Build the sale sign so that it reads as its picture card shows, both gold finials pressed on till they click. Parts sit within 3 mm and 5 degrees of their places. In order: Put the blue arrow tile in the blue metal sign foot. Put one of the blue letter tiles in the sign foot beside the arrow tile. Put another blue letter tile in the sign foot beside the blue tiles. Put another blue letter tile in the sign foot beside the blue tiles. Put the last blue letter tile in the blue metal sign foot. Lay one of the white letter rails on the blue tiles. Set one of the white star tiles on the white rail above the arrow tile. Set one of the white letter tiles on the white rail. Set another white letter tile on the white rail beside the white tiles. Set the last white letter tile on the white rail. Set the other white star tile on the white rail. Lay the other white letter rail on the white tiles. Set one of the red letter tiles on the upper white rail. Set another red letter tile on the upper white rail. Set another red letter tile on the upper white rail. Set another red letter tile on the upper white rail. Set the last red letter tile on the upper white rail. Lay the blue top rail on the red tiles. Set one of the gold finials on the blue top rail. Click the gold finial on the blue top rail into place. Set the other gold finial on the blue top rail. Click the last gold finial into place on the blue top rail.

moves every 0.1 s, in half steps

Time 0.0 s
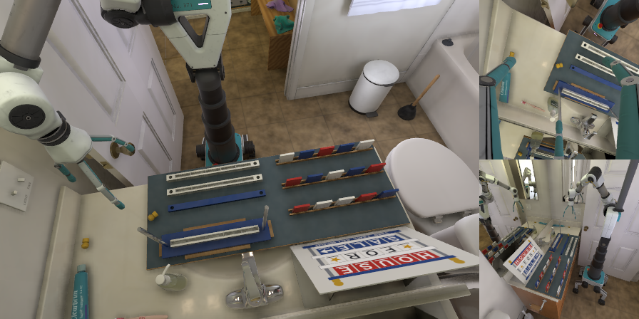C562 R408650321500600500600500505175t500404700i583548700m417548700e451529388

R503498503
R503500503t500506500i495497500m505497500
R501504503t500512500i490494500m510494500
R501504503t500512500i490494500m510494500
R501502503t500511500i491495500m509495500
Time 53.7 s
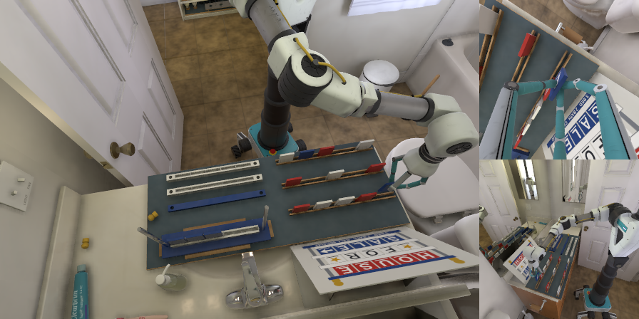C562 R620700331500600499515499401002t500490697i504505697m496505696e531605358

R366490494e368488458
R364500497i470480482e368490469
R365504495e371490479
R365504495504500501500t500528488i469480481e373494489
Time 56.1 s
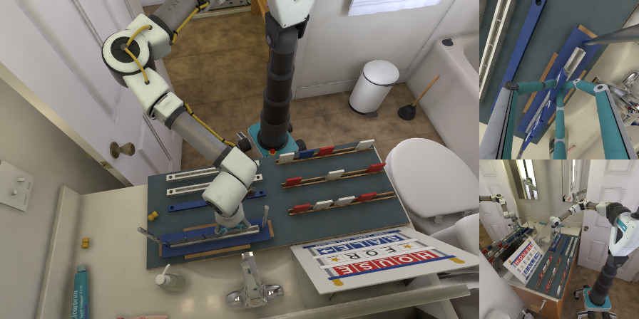C562 R487706300500600502515502401002t500490697i504505697m496505696e439596369

Rt500528488
R500496497
hold
hold
Rt500527488
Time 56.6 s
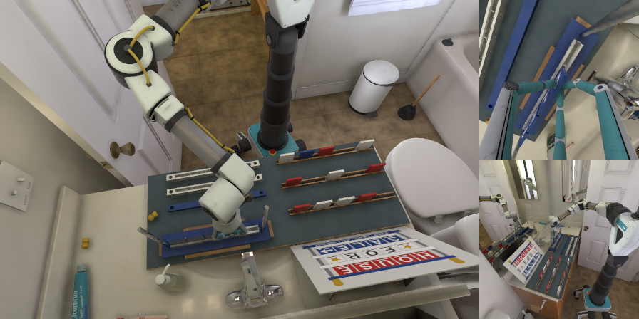C562 R486706298500600501515501401002t500490697i504505697m496505696e440595368

Ri470480482
R502498504
R502500504
R502506504497500500500i469480481
R502512504
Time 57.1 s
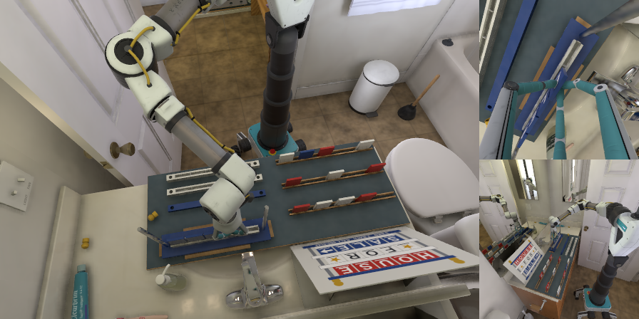C562 R486707298500600501516501401002t500490697i504505697m496505696e440596368

R502518504t500528488
R500522503
R500518503
hold
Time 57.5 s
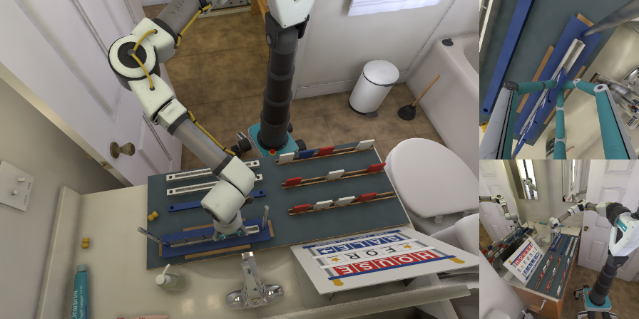C562 R486711298500600500515500401002t500490697i504505697m496505696e441597368

Rt500527488
Ri470480482
hold
Ri469480481
Rt500514495i484489492m516489492
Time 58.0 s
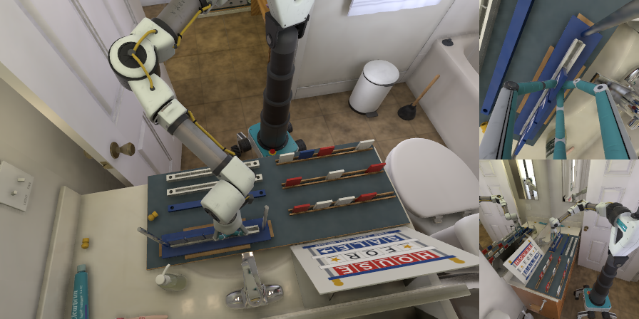C562 R486711298500600500515500401002t500490697i504505697m496505696e441597368

Rt500500501i500500501m500500501
Rt500499500i501500500m499500500
Rt500499500i501501500m499501500
Rt500499499i501500499m499500499
Rt500498499i502501499m498501499
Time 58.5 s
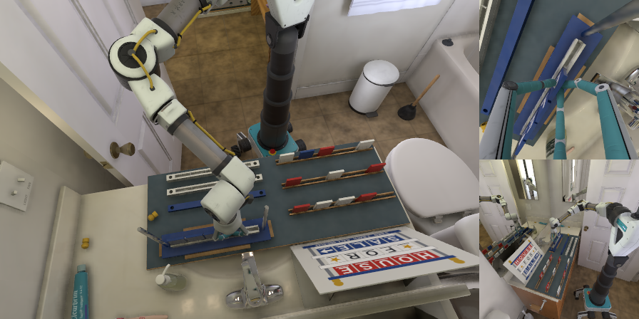C562 R486711298500600500515500401007t500487698i506506697m494506697e441598368

Rt500493501i508503501m492503501
Rt500492502i510503502m491503502
Rt500495502i508503502m492503502
Ri504501501m495501501
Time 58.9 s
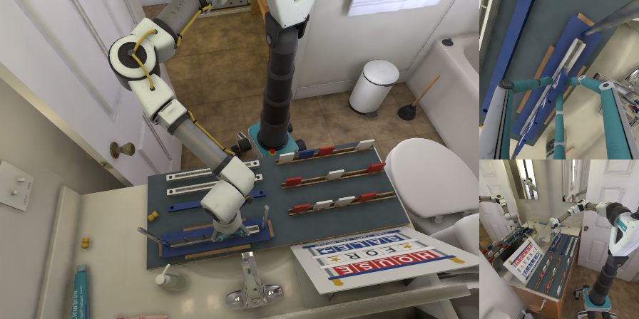C562 R486712298500600500515500401024t500479699i515509699m485509698e441598368

R503486503t500501500i502501501m497501501
R503466500
R506442508501502498500i501500500
R512424523
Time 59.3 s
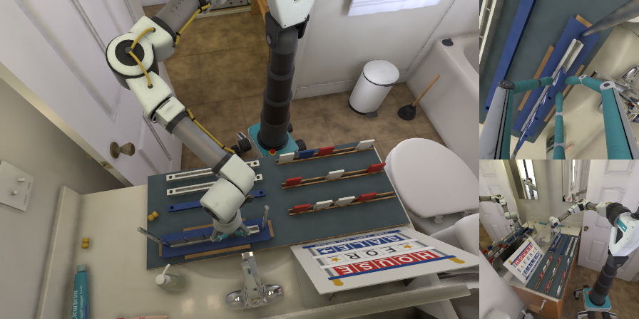C562 R486707298500600500515500401027t500480699i517510700m483510699e439596369

R524428549501500496500
R539450583501500493500
R554476606501500490500
R566494617502500488500e466494531
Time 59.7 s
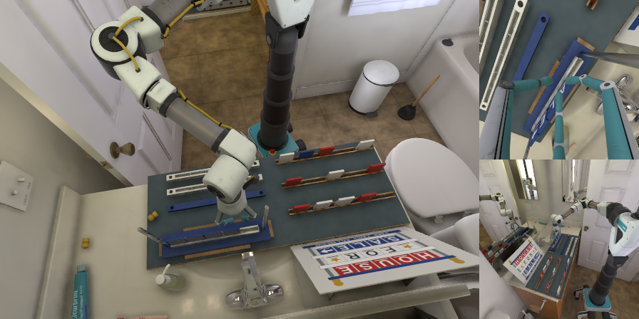C562 R492698310504600500515500401027t500480699i517510699m483510699e432592374

R574504613503500487500e476494522
R585510607503500487500
R590514601503500487500
R597516596502500488500
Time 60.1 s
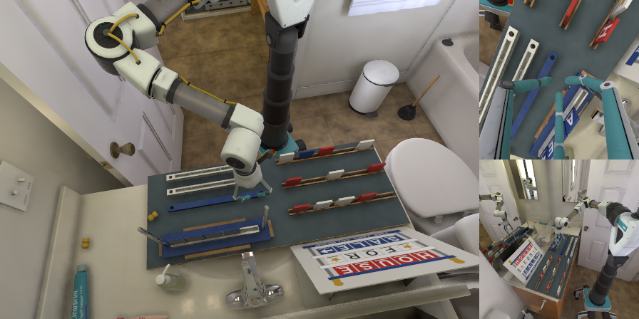C562 R507699328511599501515500401027t500480699i517510699m483510699e429592377

R597518593502500488500
R601518591502500488500
R598520592503500487500
R600520593503500487500e527526481
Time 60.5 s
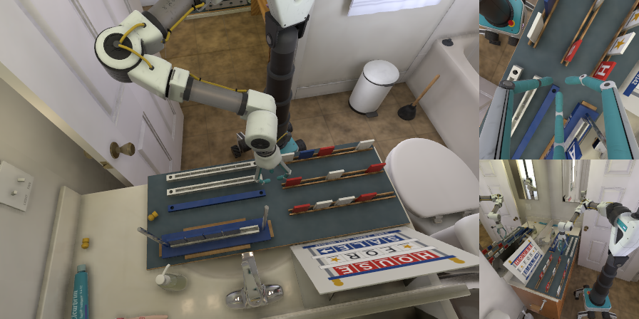C562 R524703344518598503515500401027t500480699i517510699m483510699e433597374

R598518592503500487500e534530479
R601518591502500488500e538534477
R599518590502500488500e541542480
R598520592502500488500e547546479
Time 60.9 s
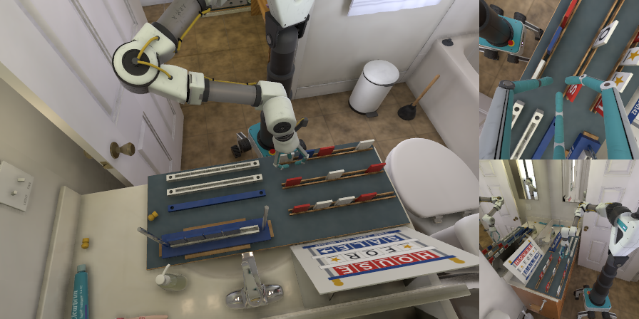C562 R542707360525597504515500401027t500480699i517510699m483510699e440604370

R587516582502500488500
R571514568501500490500
R549508547
hold
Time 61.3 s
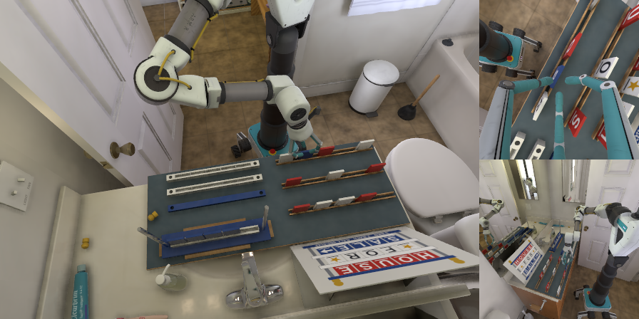C562 R556709372530595505515500401027t500480699i517510699m483510699e448611367

hold
R502498504
hold
R500498503
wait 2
R499500502
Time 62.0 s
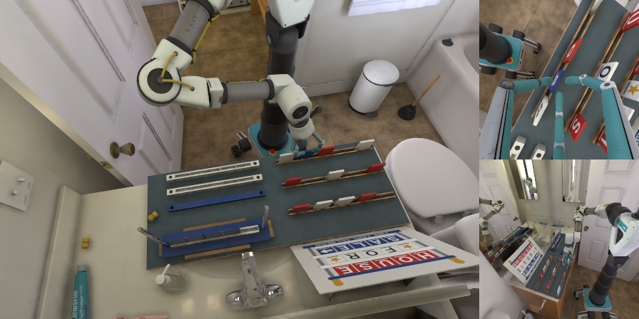C562 R557710373530595505515500401027t500480699i517510699m483510699e449612367

hold
R500500500
hold
hold
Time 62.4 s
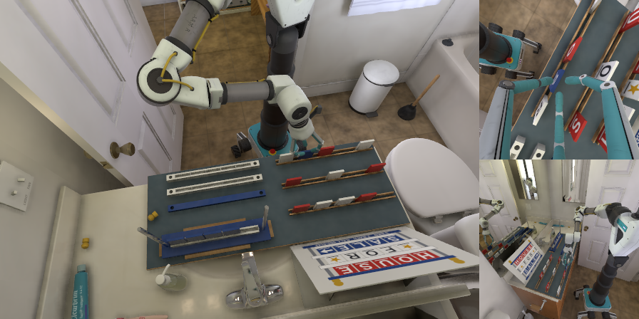C562 R557710373530595505515500401027t500480699i517510699m483510699e449612367

hold
R502516504
R502532504500498500500
R500544506
R502542504498498499500
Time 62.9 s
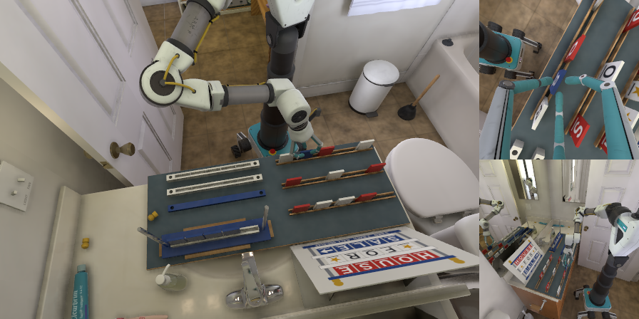C562 R557714373530595505515500401027t500480699i517510699m483510699e450614367

R502530504
hold
hold
Rt500502500i498499500m502499500
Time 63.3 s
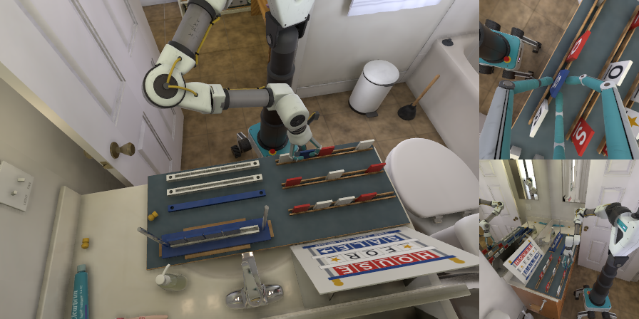C562 R557718373531595505516500401027t500480699i517510699m483510699e450617368

Rt500504500i496498500m504497500
Rt500504500
Rt500504500i496498500m504497500
Rt500504500i496498500m504498500
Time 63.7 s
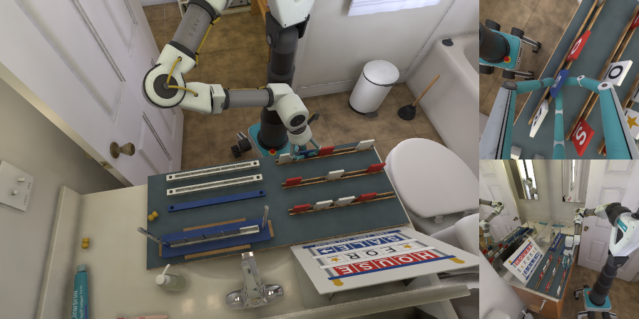C562 R557718373531595505516500401018t500485699i513508699m487507699e450617368

Rt500501500i501500500m501500500
Rt500511496i487492494m514492494
Rt500525490i470482485m530482485
Rt500536483i457475474m542475474
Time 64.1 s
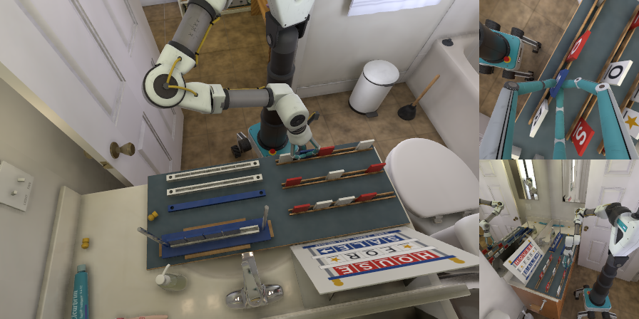C562 R557718373531595505516500401005t500488698i506505697m494505697e450617368

Rt500536482i465477478m536476477
R500494503t500532485i466478479m535478478
R502474504t500529487i468479481m532479480
R500448503i469479481e485468495
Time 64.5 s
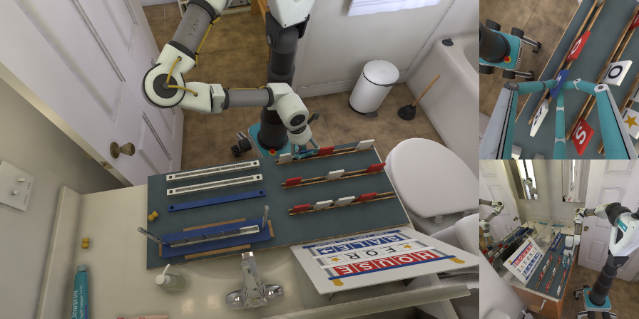C562 R557717373531595505516500401002t500490697i503505696m496505697e450616368

R498414499i470479482m531479481e477450493
R488396490e467438498
R460408466t500528487i470480482e447434513
R433438443502500501500t500528488e431436528
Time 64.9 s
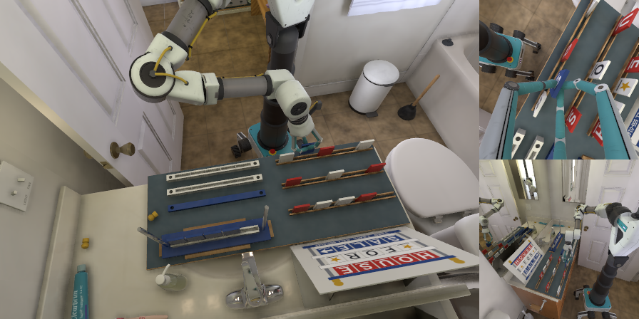C562 R555702371531595504516499401002t500490697i503505696m496505697e445607367

R413472426e428444538
R405492417
R402504414
R401508413m530480482
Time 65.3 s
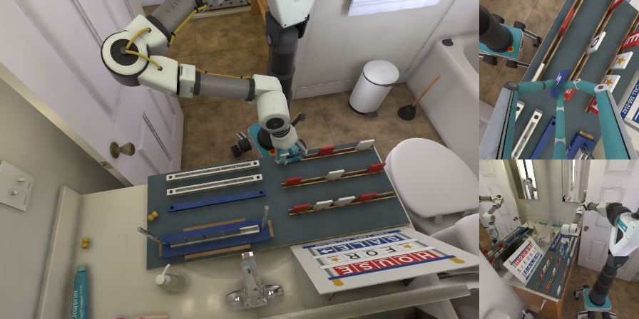C562 R538699357531595505516500401002t500490697i503505696m496505697e433598374

R401508413i471480483
R402508414502500501500t500527488
R401508416
R402508414
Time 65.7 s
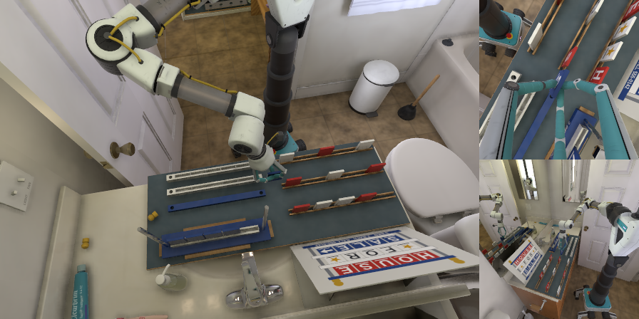C562 R521701341531595506516501401002t500490697i503505696m496505697e427594380

R402506414t500528488e488486511
R407506412e496486502
R417504403
R435504392
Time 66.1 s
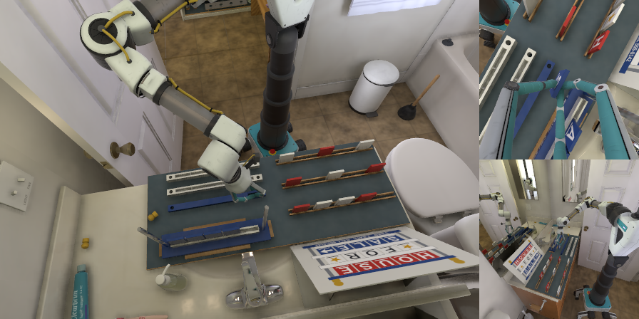C562 R504703324531595506516501401002t500490697i503505696m496505697e426592381

R464502382
R489500383t500527488
R504508406
R506518437500500503500
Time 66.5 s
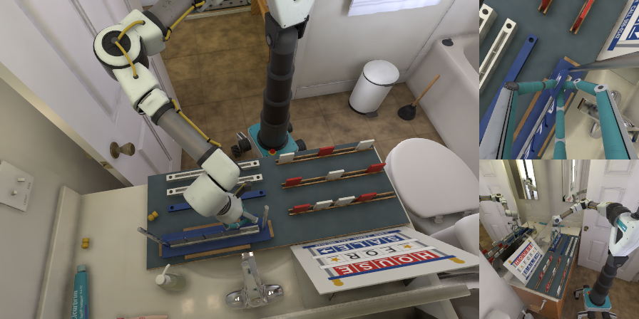C562 R499704304531595507516502401002t500490697i504505696m496505697e435595372

R505518470
R502508488t500528488
hold
hold
